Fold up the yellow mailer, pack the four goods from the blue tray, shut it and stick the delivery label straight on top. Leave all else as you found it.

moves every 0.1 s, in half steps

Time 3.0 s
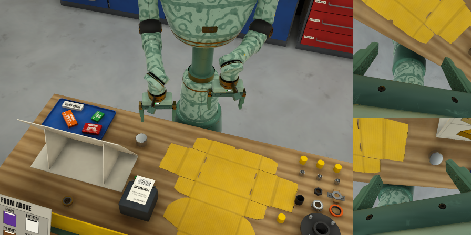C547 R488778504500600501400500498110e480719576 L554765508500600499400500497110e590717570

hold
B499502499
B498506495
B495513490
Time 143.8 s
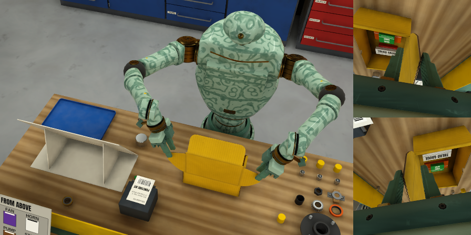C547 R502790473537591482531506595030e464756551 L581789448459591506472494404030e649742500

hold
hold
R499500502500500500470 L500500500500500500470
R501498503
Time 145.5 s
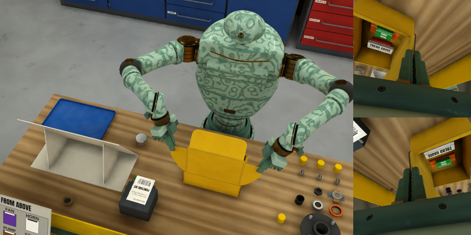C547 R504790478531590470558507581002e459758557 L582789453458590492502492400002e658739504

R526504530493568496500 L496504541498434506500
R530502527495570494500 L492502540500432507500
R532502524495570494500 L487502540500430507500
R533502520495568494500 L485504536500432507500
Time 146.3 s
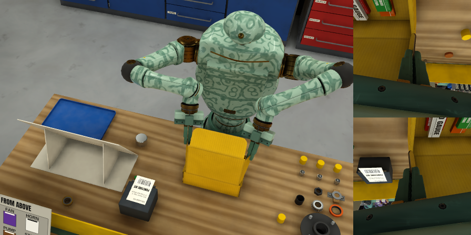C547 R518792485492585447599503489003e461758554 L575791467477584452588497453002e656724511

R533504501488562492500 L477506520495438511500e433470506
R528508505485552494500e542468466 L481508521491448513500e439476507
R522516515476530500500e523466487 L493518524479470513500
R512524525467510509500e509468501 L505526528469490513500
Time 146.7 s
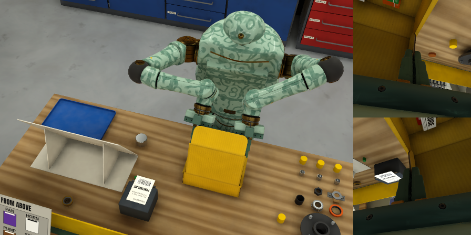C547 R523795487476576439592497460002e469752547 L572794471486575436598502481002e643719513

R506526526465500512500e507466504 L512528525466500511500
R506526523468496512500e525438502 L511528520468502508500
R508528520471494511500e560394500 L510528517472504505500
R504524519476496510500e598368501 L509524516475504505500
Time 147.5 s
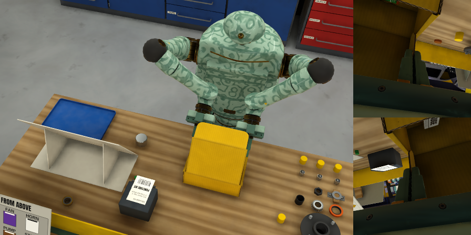C547 R524802492472553420594497466002e485726548 L574801476478553418597503476002e635719512

hold
hold
L503500499500500500520
L505500503501502498500
L512500525
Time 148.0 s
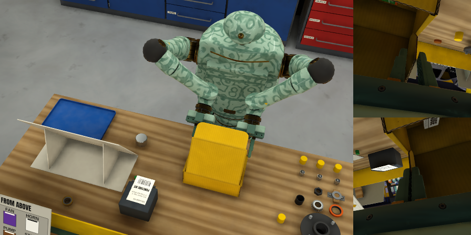C547 R524802492472553420594497465002e485726548 L575801477477553418597502475022e635719512

R500500500498502499500 L524496543499496497500
L563494521498484489500e504476519
L599490485499476480507e537478520
L608478462516486470500e614496517
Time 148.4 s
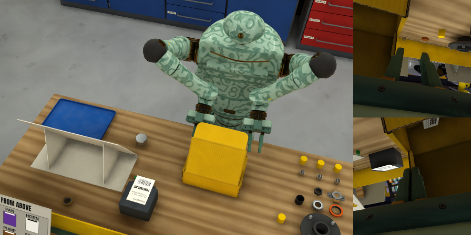C547 R524802492472553420594497465002e485726548 L584800481486554417598497482029e639715515

L595462456535504463505e667520521
L558444464544524464500e652532526
L516432477543540469504e597530520
L491426484542548470500e549524507
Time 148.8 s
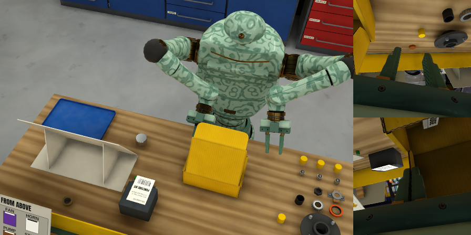C547 R524802492471553420593497465002e485726548 L600789472496576436591476466038e668720520

L483426489544552472506e512516493
L473436496540552474500e477500487
L459444504536556476511
L441456513532562478500
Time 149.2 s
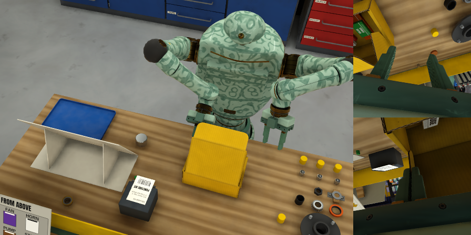C547 R524802492471553420593497464002e486726548 L594775471493593464564477427055e665721518

L428468521528564480510
L424476523525566481500
L424480523524564482509
L419496520526564486500
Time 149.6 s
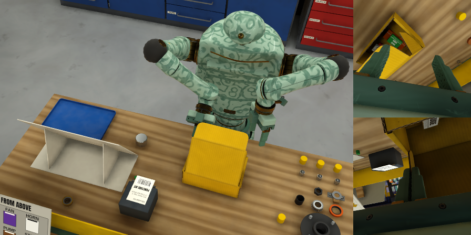C547 R524802492471553420593497465002e486726548 L579769476496599487519488403074e646718514

L416512518528564487504
L419536513527558492500
L428552509523548494500
L459558506514528497500
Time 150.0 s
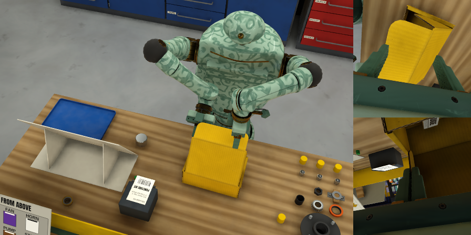C547 R524802492471553420594497465002e486726548 L561775479502600508476508403078e623724510

L488552504504510501500
L502530501
hold
hold
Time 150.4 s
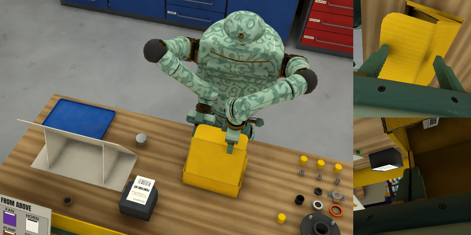C547 R524802492471553420593497465002e486726548 L559783479503599510472511405078e621728508

hold
R499498502500498500520
R501498506502496501500 L502502501500500500503
R506498526e508486506 L502508504
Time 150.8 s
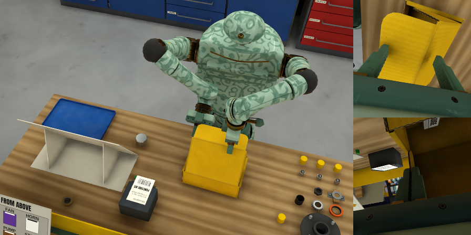C547 R524802493472553420594498466002e485726549 L559783479503599510472511405081e622728508

R506498548500502500521 L503516507
R470498552503514507500
R426500542508520510534 L501504503
R413514518519508493500
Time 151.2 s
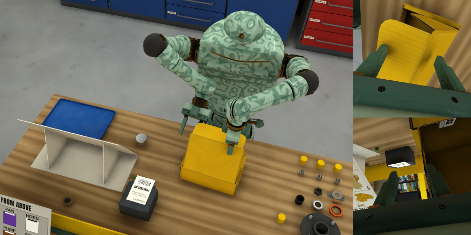C547 R515802502464555425591504459049e485722552 L560785480502599510472511405081e622729507

R426528498531492473525e358540592
R446532487536478461500e352572608
R465528481535470456523e370604603
R469528479534470453500e400612587
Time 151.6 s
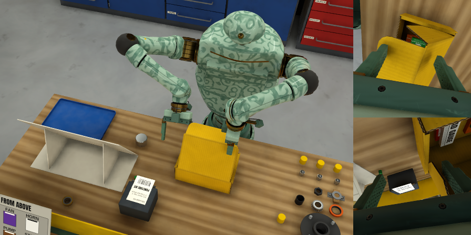C547 R504809499495579439595485473098e456737572 L560785480502599510472511404081e622729507

R472522481532470456513e442580560
R477516484525476464500e472544534
R483510489516482472500
R490506493508490484500
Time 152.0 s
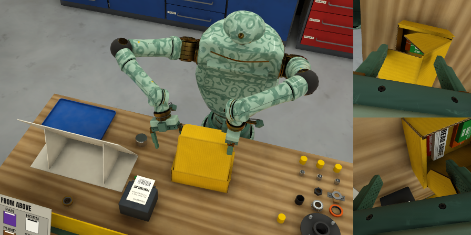C547 R500812496524586455593466485110e448749580 L560785480502599510472511404081e622729507

R495502497
hold
hold
R482508495500496500500
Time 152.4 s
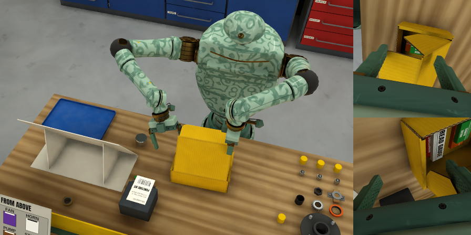C547 R500812496526586455593465486110e447750580 L560785480502599510472511404081e622729507

R466516489500490500500
R462524489500490500500
R470526491502492501500
R483524496
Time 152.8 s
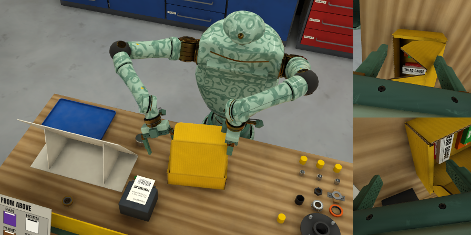C547 R492818494529586458593465492110e446753581 L560785480503599510472510404081e622729507

R498520499500498500500
R503520499
R503518499
hold
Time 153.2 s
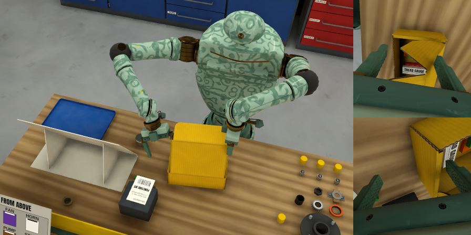C547 R493822494529586458593465492110e446755580 L560785480502599510472510404081e622729507

R502502501
hold
hold
R485480504
R470460509
